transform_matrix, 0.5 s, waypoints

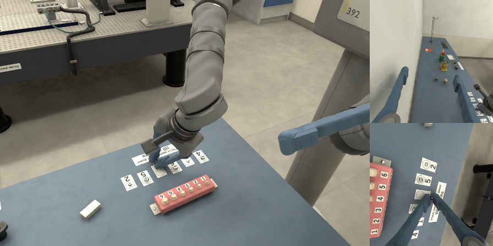R 650 -71 17, 17 -37 -91, 39 -83 41, 6. L 646 304 345, 90 -11 -41, -14 -99 -5, 124. Camera 865 368 558, -42 -64 -65, -86 50 6
right matrix: 0.906 0.388 0.173 0.650 0.424 -0.825 -0.373 -0.071 -0.002 0.411 -0.912 0.017; gripper: 0.006
left matrix: 0.402 -0.139 0.905 0.646 -0.100 -0.989 -0.108 0.304 0.910 -0.047 -0.412 0.345; gripper: 0.124

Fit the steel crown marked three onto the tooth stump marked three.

right matrix: 0.906 0.424 0.005 0.656 0.424 -0.906 -0.008 -0.084 0.001 0.009 -1.000 0.013; gripper: 0.008
left matrix: 0.402 -0.139 0.905 0.646 -0.100 -0.989 -0.108 0.303 0.910 -0.047 -0.412 0.345
